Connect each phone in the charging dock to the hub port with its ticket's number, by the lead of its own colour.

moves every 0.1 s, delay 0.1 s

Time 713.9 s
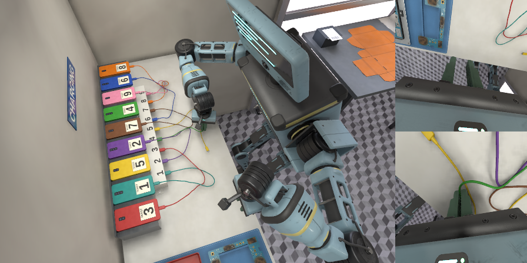C558 R506757409500600499400500508003e485698483 L535700299500600499471500596023e595674261

R503503504500506500500
R506506509500510500500
R504504507500507500500
R502502503
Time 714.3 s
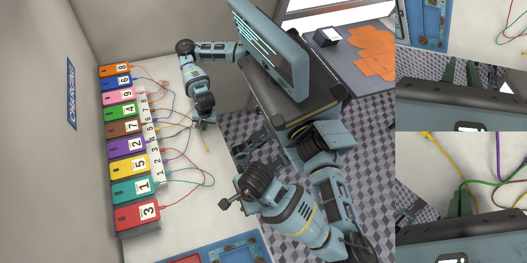C558 R507758410500600499401500516003e485699485 L535700299500600499471500596023e595674261

hold
hold
hold
R503502514501509500510
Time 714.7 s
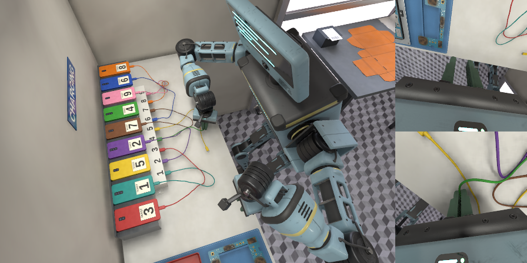C558 R508758411500600499402500518003e486699485 L535700299500600499471500596023e595674261

R505502527501517499509
R504502535501521499500
R503502537501522499500
R499502537500521500500
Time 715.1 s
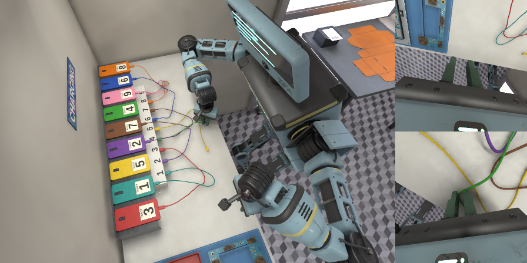C558 R509758420500600499407500538012e489699495 L535700299500600499471500596023e595674261

R495502537500519500500
R491503537501517499500
R489503536501515499500e525491537
R487503536501512499500e527490536
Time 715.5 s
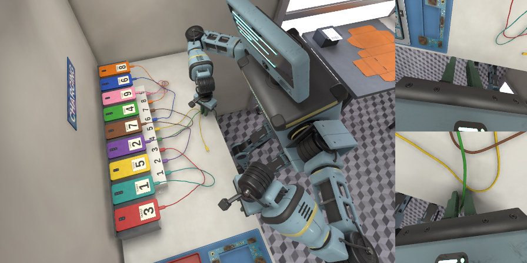C558 R507758435499600499422500563011e498698513 L535700299500600500471500596023e595674261

R485503537501509499500e529491533
R484503536501506500500
R483503535
R482503535
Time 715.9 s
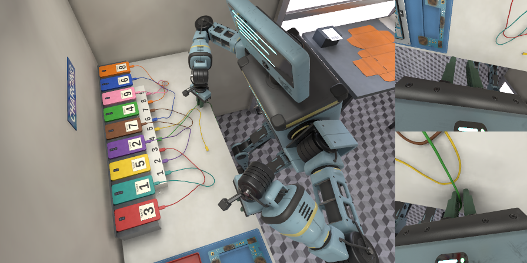C558 R502758450500600499432501574012e510694527 L535700299499600500471500596023e595673261

R481503535
R481503536
R481503535500499500500
R480503536500498501500
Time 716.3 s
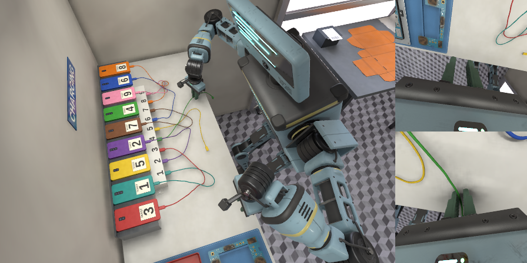C558 R495758464500600499432501574011e522691535 L535700299500600500471500596023e595673261

R479503535501496501500
R480503534501496500500
R479503535501496500500
R480503533500495501500
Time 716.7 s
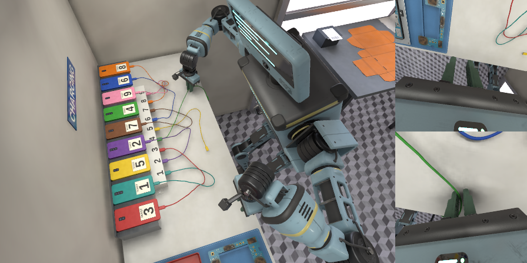C558 R487758478500600499429501571011e531688540 L535700299500600500471500596023e595673261

R483503529500496501500
R489503519
R495503508501499500500
hold
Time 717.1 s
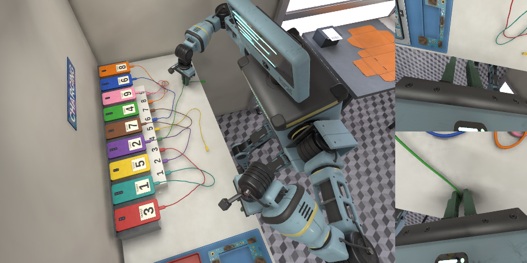C558 R482758488500600499426501567011e535687542 L535700299500600499471500596023e595673261

hold
hold
hold
R489503505500487501500
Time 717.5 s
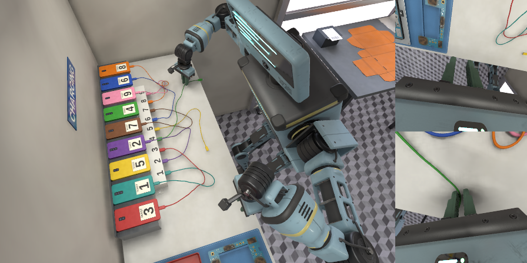C558 R482758489500600499426501567012e535687542 L535700299500600499471500596023e595673261

R480502509500474501500
R475502509500467501500
R477502508500465501500
R482502509500464501500
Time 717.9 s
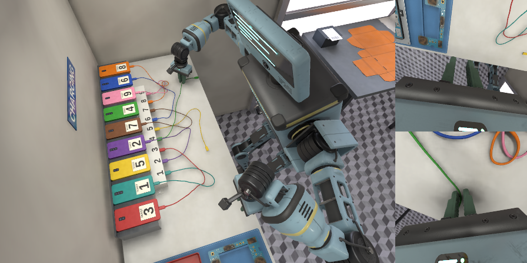C558 R476759492501600499409501541011e533688541 L535700299500600499472500596023e595673261

R486502510500464501500
R489502510500466502500
R491502509501471502500
R494502507501482501500
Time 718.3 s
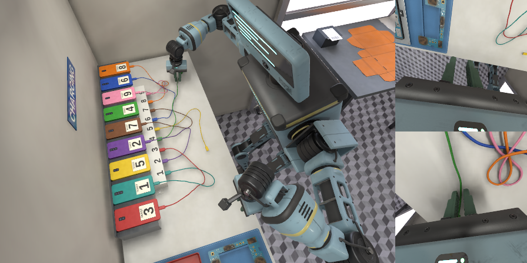C558 R470759495500600499401500489013e531688540 L535700299500600499471500596023e595673261

hold
hold
hold
hold
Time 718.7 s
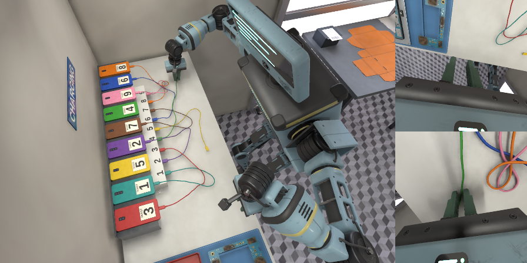C558 R469759497500600499404500474012e531688540 L535700299500600499471500596023e595673261

hold
hold
hold
hold
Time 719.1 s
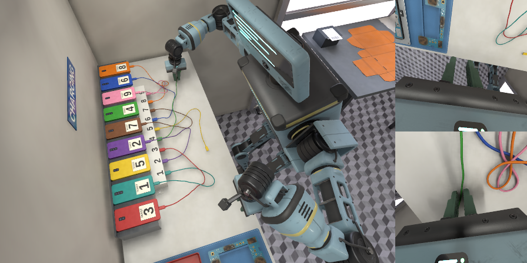C558 R469759497500600499404500474012e531688540 L535700299500600499471500596023e595673261

hold
hold
hold
R500489502500500500511
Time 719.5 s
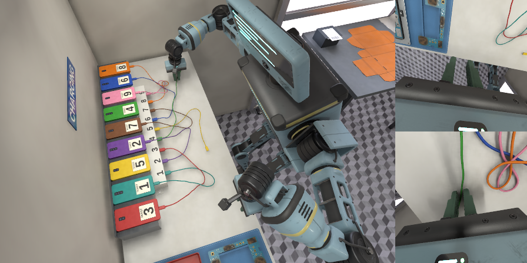C558 R469759497500600499404500474012e531688540 L535700299500600499471500596023e595673261

R501475503500501500500
R502464502500509501500
R503462502500519500500
R503475504500529499500
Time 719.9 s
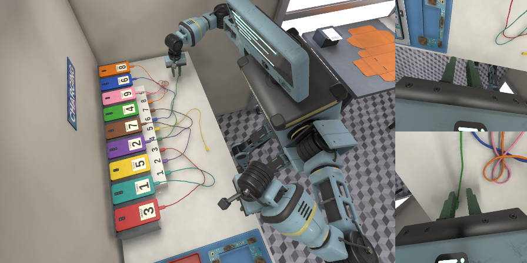C558 R469749498500600499402500479023e533687541 L535700299500600499471501596023e595673261

R501491506500536499500
R501499506500539499500
R501500506500539500500
R501500506500539500500
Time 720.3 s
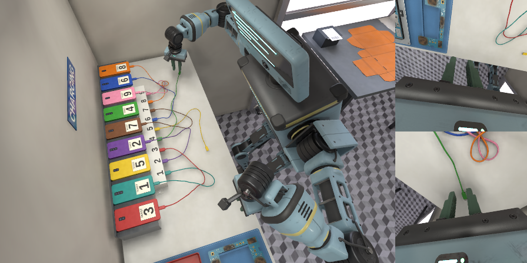C558 R470742500500600500405500530023e535686542 L535700299500600499471500596023e595673261

R501500506499540499500
R501500506499540499500
R501500506500539500500
R501500506500539500500
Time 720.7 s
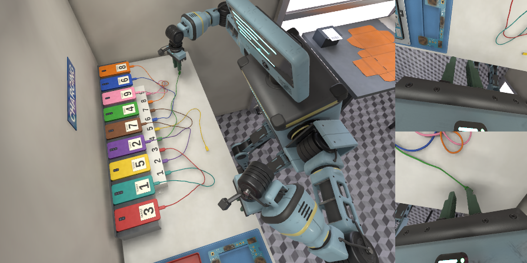C558 R471742503500600499439501579023e537685543 L535700299500600499471500596023e595673261

R501500506500539499500
R501500507499539499500
R501500506499539500500
R501499506500539500500
